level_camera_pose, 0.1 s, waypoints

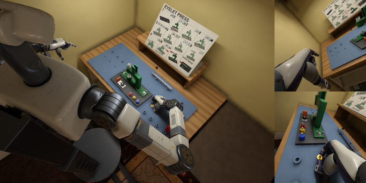R 153 949 457, -34 94 -7, -19 0 98, 7, tips 17 30 107, 18 60 108, 6 43 74, -10 40 66, -21 39 60. L -417 740 736, 23 94 25, -64 34 -69, 71, tips 15 12 123, 15 -105 123, 6 -44 74, -10 -41 66, -22 -40 59. Base. Camera 961, 4 86 52, 100 -5 0
R538737364466594493481500598007t500500500i500500500m500500500r500500500l500500500 L396685434523594525436534431071t500500500i500500500m500500500r500500500l500500500 B500500500

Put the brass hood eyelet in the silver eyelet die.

R538736364467594493480500598004t500502498i500497498m500500497r500500497l501500497 L396685434522594525436534431072l500500499
